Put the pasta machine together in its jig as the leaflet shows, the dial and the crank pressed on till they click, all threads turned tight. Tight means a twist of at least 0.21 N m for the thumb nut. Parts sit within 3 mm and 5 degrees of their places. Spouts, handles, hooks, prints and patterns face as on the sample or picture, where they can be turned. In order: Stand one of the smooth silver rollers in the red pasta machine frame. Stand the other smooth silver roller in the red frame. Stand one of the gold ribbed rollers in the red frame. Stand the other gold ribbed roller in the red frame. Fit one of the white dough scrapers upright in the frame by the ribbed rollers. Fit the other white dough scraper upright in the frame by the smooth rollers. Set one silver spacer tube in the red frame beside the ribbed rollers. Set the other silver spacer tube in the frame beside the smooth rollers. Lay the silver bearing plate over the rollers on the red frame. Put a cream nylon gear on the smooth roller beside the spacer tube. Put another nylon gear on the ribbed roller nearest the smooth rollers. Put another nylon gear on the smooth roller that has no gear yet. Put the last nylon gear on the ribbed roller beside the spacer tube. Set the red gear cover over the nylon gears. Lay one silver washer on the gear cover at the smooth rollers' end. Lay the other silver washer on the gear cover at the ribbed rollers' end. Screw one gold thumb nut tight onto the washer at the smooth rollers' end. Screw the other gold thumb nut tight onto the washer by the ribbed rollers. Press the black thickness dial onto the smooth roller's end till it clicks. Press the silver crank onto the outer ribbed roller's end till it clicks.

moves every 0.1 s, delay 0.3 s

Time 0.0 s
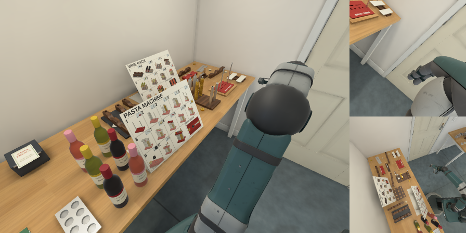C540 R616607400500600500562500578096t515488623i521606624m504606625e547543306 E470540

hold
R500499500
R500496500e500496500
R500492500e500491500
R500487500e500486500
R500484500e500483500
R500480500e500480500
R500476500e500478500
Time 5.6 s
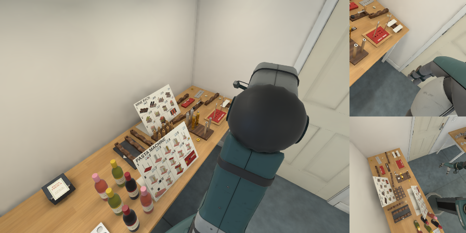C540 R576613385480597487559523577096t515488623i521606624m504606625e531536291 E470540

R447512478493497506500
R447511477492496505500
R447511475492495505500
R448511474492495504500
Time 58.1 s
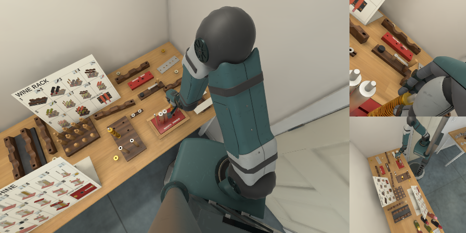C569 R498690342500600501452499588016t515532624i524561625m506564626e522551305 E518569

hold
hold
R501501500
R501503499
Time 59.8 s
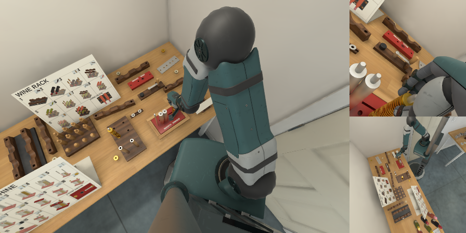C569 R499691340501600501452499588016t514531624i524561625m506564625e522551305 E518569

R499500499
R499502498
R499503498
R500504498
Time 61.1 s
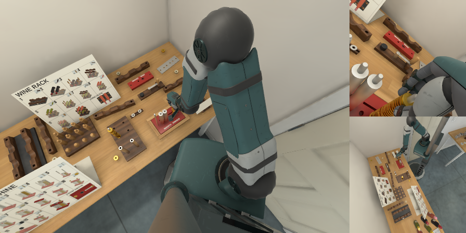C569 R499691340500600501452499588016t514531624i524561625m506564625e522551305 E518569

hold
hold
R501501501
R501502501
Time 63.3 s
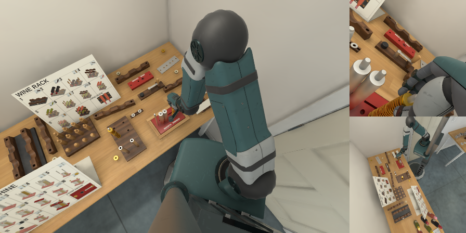C569 R499693340500600501452499588018t514530624i524561625m506565625e521553308 E518569

Rt501492500i500509500m500507500
Rt501496500m501503500
hold
hold
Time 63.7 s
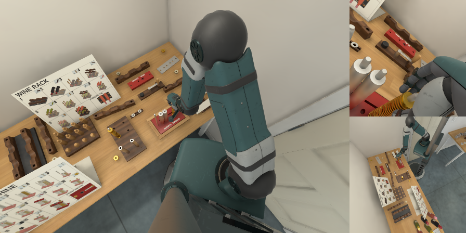C569 R499694340500600501452499588037t514521624i524572625m506574625e521554308 E518569

R500498500
R500492500
R500484500
R501475500
R501469500
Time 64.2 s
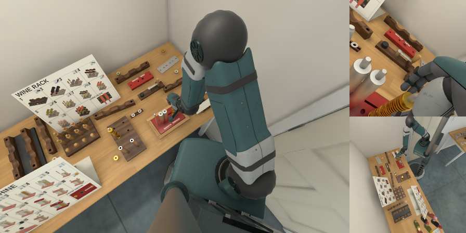C569 R499693340500600501452499588038t515520624i524573625m507573625e521553307 E518569

R500471500
R500477500
R500487500
hold
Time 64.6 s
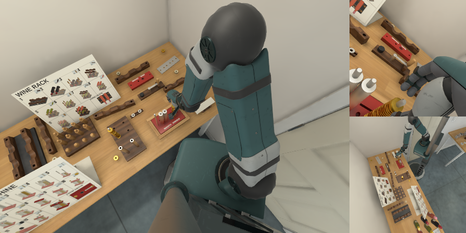C569 R499683340500600501452499588038t515520624i524573625m507573625e526543298 E518569

hold
hold
R497489499500499500500t500497500i500503500m500503500
R492479497500498500500
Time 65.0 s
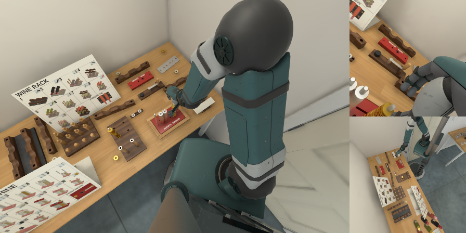C569 R499678340500600501452499588038t515520624i524573625m507573625e527541295 E518569

R481479493500495500500
R469487488500491500500
R457494485500488500500
R449498483499487500500
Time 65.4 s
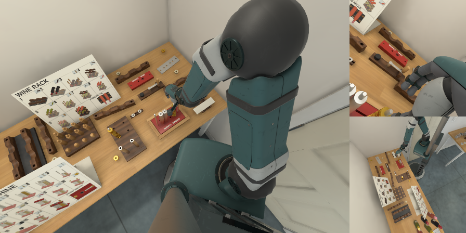C569 R496672339500600501449499586043t515518624i524576625m507576625e528537290 E518569

R445500480499486500500
R444500479500486501500
R444500478500487501500
R444500477499487501500
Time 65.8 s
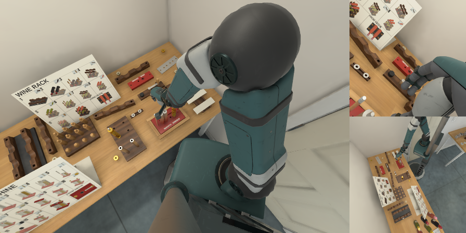C569 R477671333501600501434500576044t515518624i524576625m507576625e521538285 E518569

R445500476499488501500
R445500475500488501500
R446500473500489501500
R446500473500489500500
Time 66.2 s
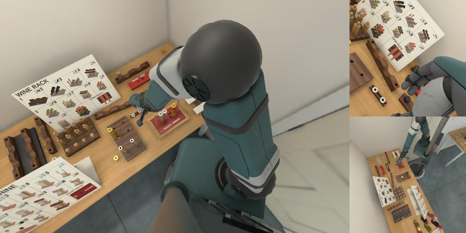C569 R455671324501600501422500562044t515518624i524576625m507576625e512541282 E518569

R447500473499490500500
R449501473500491501500
R456507476500492501500
R465514480500494500500
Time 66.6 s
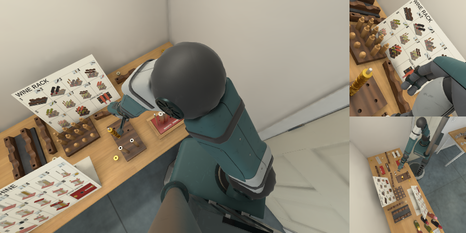C569 R433671314501600500413501549044t515518624i524576625m507576625e503545279 E518569

R478520487500496500500
R489521493
R497514497500500501500
R500505499
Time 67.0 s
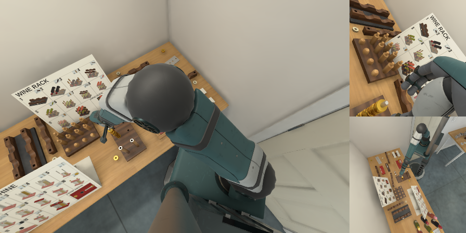C569 R418676307501600500409501541044t515518624i524576625m507576625e494552277 E518569

hold
hold
R500500500
hold
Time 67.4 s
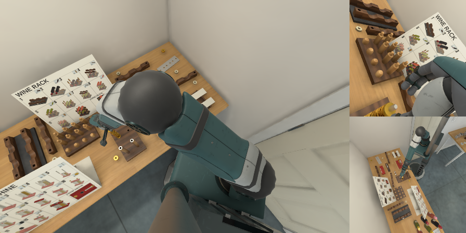C569 R417679306500600500409500541044t515518624i524576625m507576625e491555277 E518569

R500502500
R501510500
R501520501
R501528501
R500530501
R501526500
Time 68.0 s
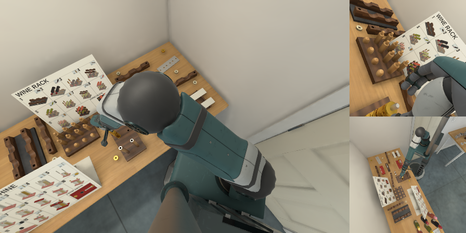C569 R417684306500600500409500541044t515518624i524576625m507576625e489557278 E518569

R501519500
R500510500
hold
hold
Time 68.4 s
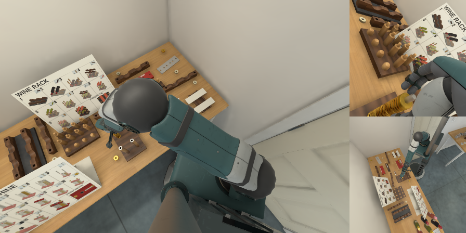C569 R418694307500600500409500541044t515518624i524576625m507576625e485565280 E518569

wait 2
Rt500506500i500496500m500495500
hold
Rt500506500i500496500m500495500
Rt500504500i500496500m500495500
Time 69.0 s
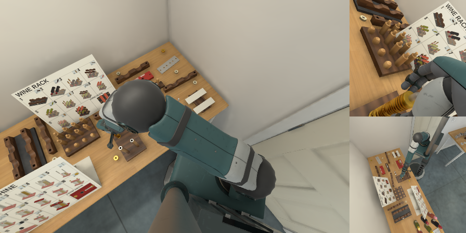C569 R418695307500600500409500541041t515519624i524575625m507575625e484565281 E518569

Rt500504500i500496500m500495500
Rt500504500i500496500m500495500
Rt500504500i500496500m500495500
Rt500504500i500496500m500495500
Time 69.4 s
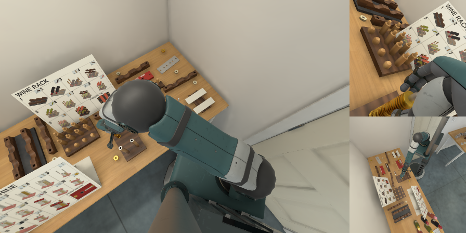C569 R418695307500600500409500541029t515525624i524569625m507568625e484565281 E518569

Rt500505500i500496500m500495500
Rt500499500i500496501m500499500
Ri500496500m500500499
Ri500494500
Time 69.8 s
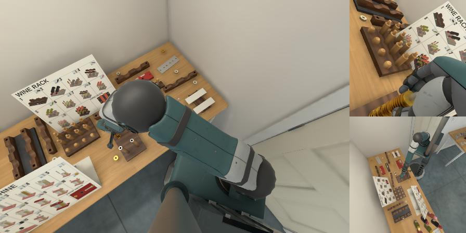C569 R418695307500600500409500541021t515528625i524564625m507563626e484565281 E518569

Rt500503499i500498499m500498499
Rt501510498i499497499m500495499
Rt502516496i499495498m499493498
hold
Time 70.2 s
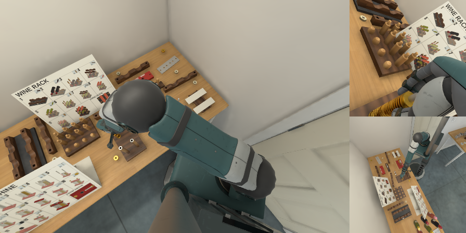C569 R417695307500600500409500541021t515526625i524561626m507563625e484565281 E518569

R501499500t501513497i499494498
R501496500
R500491500
R500485500t501513496
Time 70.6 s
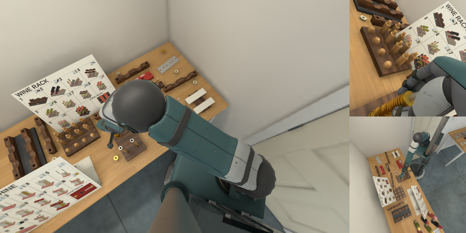C569 R418695307500600500409500541018t515529624i524561625m506562625e484565281 E518569

R500483500t501515496i499493498m500493497
R500487500t501517495i498492498m500492497
Ri498491497
R500498500m500491496
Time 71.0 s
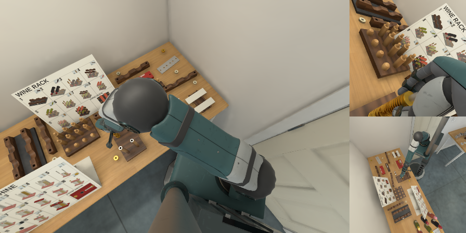C569 R418690307500600500409500541017t515529624i524561625m506562625e486562280 E518569

hold
hold
R505492503500501500500
R510486507500502500500
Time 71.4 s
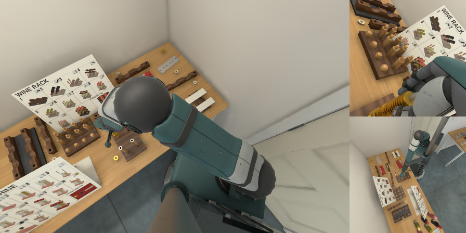C569 R418689307500600500409500541017t515529624i524561625m506562625e487561279 E518569

R520489514500504500500
R529496521500506500500
R537501528500509500500
R543501532500511500500
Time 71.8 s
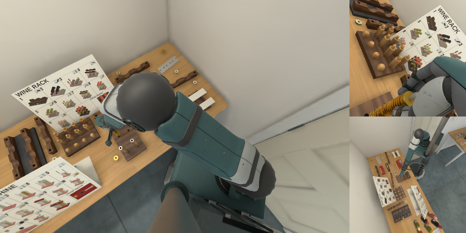C569 R422685310500600500410500544017t515529624i524561625m506562625e490557280 E518569

R547501534500511500500
R549502534500512500500
R549502534500512500500
R550502533500512500500
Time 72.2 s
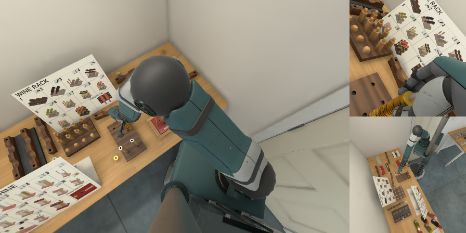C569 R438686321500600500417500556017t515529624i524561625m506562625e497555287 E518569

R551502532500512499500
R552502531500513499500
R552501531500513500500
R551501529501513500500
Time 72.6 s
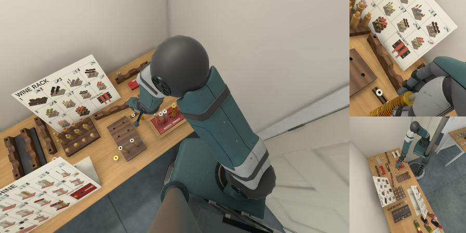C569 R458687334499600500428500569017t515529624i524561625m506562625e505553295 E518569

R548502523500512500500
R543502514500510500500
R535503499500506499500
R528503486500503499500
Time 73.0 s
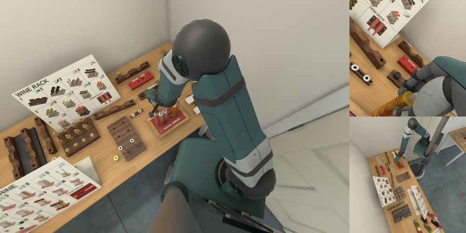C569 R478688345499600500442500581017t515529624i524561625m506562625e514552301 E518569

R522504481
R518503482500501500500
R513503486500501500500
R510502491
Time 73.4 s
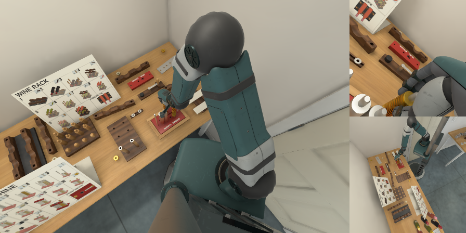C569 R490690341500600500447500585017t515529624i524561625m506562625e518551303 E518569

R505501495
R502500498
Rt500517494i499492497
hold
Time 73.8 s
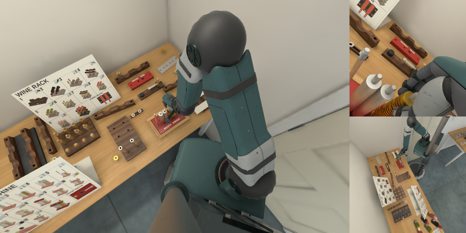C569 R494691337500600500448500585017t515529624i524561625m506562625e518551304 E518569

hold
R501501500
R501503500
R501503500
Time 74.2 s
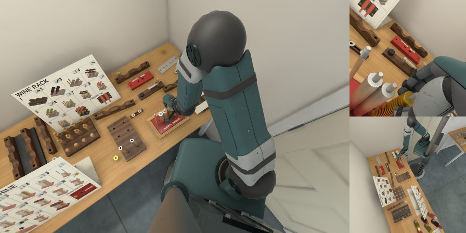C569 R494691337500600500448500585017t515529624i524561625m506562625e518551304 E518569

R501502500
R501502500
R500502500
R500501500
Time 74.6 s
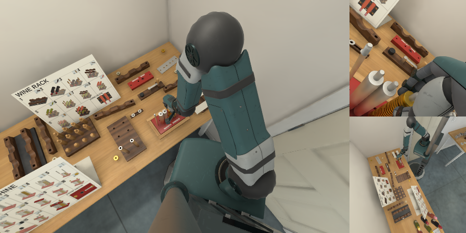C569 R494693337500600500448500585017t515529624i524561625m506562625e518552305 E518569

hold
hold
hold
R500501500
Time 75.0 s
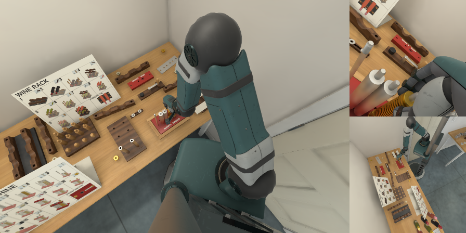C569 R494693337500600500448500585017t515529624i524561625m506562625e518553305 E518569

R500503500
R501504500
R501503500
hold
hold
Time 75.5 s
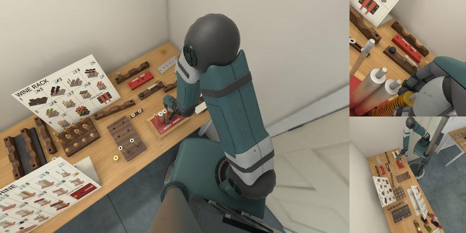C569 R494695337500600500448500585017t515529624i524561625m506562625e517554306 E518569

R500500500t501513497i499495499m500493497
Rt500504499i500498499m500498499
Rt500499500i500501500m500501500
Rt500497500i500503500m500503500
Rt500496500i500505500m500505500
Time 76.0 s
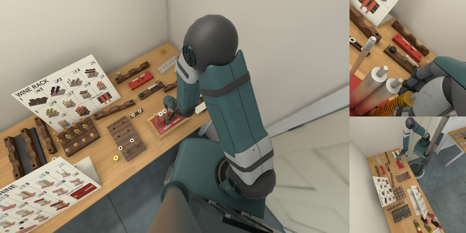C569 R494695337500600500448500586018t515528624i524561625m507562625e517555307 E518569

Rt500491500i500512500m500511500
Rt500493500i500509500m500508500
Rt501497500
hold
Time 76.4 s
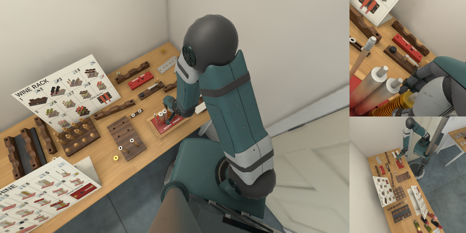C569 R494695337500600500448500586030t514523624i524567625m507569625e517555307 E518569

hold
R500499500
R500493500
R500484500
R501475500
R501469499
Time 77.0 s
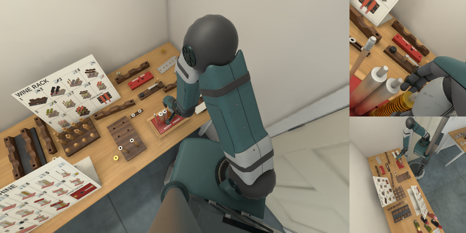C569 R494695337500600500448500585038t515520624i524573625m507573625e517554306 E518569

R500471500
R500477500
R500487500
R500495500
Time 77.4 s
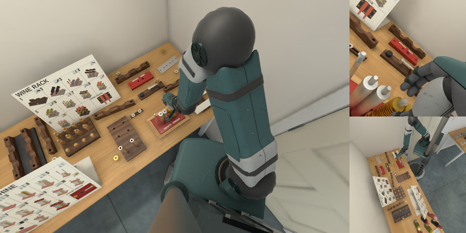C569 R494684337500600500448500586038t515520624i524573625m507573625e522544298 E518569

hold
hold
Rt500499500i499502500
Rt500492501i498510502m499492496
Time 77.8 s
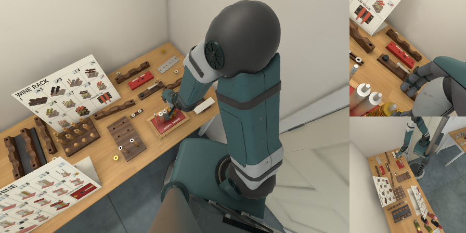C569 R494680337500600500448500585038t515520624i524573625m507573625e524542295 E518569

Rt500481502i496521502m498478480
Rt500473500i493526499m499472461
Rt500477497i494521496m501482457
Ri495511497m501494473
Rt500494498m501498491
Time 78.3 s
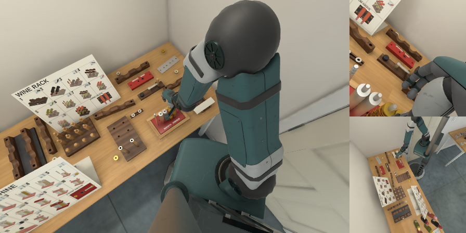C569 R494680337500600500448500585051t515506626i521590628m505556611e524542295 E518569

Ri499503499m500500497
hold
hold
R504493504501500500500t500517502i500489502
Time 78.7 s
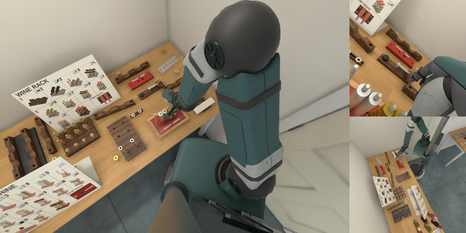C569 R494680337500600500448500585070t515489623i515605624m506543577e524542295 E518569

R509488508502500499500
R518490517505499497500t500515501i500487501
R527497525507498494500t500510500i500489500
R535500533509498492500t500504500i500490500
